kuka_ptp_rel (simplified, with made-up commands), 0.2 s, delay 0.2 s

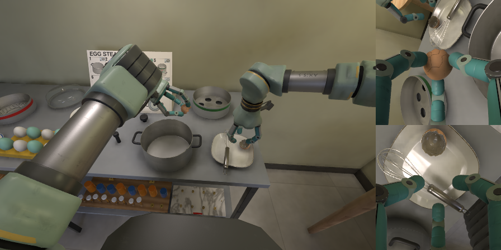R joints 103 31 -111 97 -110 89 38, 529 -162 107, 5 -3 -100, -100 0 -5, 40, tips 0 -28 147, 24 14 147, -24 14 147. L joints 103 -16 131 61 -30 -136 -25, 595 56 179, -15 -83 -54, -80 42 -42, 32, tips 0 23 146, 21 -12 146, -21 -13 146. Torso joints 378. Base. Head 4 44. Camera 110 5 566, 71 5 -70, 7 -100 0

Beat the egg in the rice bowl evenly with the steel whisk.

R: PTP_REL {A1 0.86, A2 -0.83, A3 -1.07, A4 1.51, A5 1.10, A6 -1.38, A7 -16.35}
R: GRIP(39.8)
L: GRIP(17.0)
